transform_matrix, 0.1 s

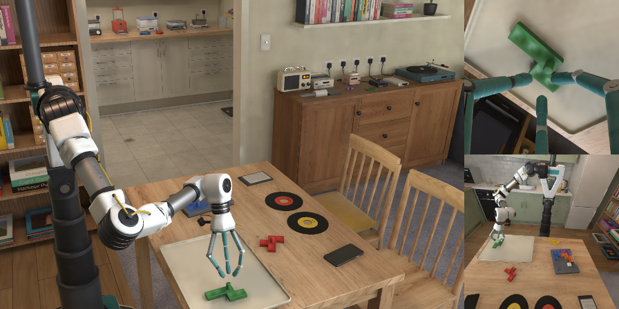R 434 -479 834, -3 -34 -94, 99 12 -7, 27, tips 0 -20 199, 17 10 199, -17 10 200. Base. Camera -83 -1588 1802, 39 82 -41, 90 -43 0
matrix: -0.134 0.991 -0.026 0.434 0.934 0.117 -0.336 -0.479 -0.330 -0.069 -0.941 0.834; gripper: 0.027; thumb: 0.000 -0.020 0.199; index: 0.017 0.010 0.199; middle: -0.017 0.010 0.200
base: 0.000 0.000 0.000

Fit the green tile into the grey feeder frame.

matrix: -0.134 0.991 -0.025 0.434 0.934 0.118 -0.337 -0.479 -0.331 -0.068 -0.941 0.800
